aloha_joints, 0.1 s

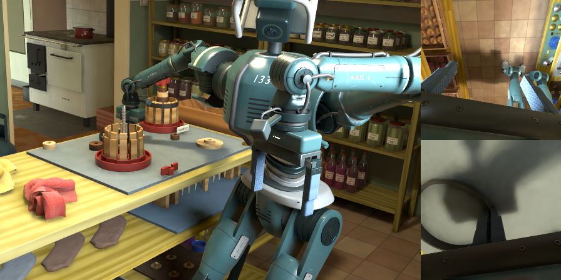R joints 79 121 -114 73 -73 60 106, 46 -730 833, 0 -1 -100, -35 94 0, 3. L joints -20 117 26 97 115 -91 17, 410 430 1100, 0 0 -100, 0 -100 0, 110. Torso joints 389. Base. Camera 1024 998 1446, -60 -75 -29, -79 61 6
[-0.356, 2.036, 0.460, 1.684, 2.009, -1.583, 0.305, 1.00, 1.373, 2.111, -1.988, 1.270, -1.274, 1.048, 1.845, 0.03, 0.389, 0.000, 0.000, 0.000]

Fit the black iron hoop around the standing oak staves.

[-0.356, 2.036, 0.460, 1.684, 2.009, -1.583, 0.304, 1.00, 1.367, 2.115, -1.977, 1.275, -1.275, 1.052, 1.847, 0.00, 0.389, 0.000, 0.000, 0.000]
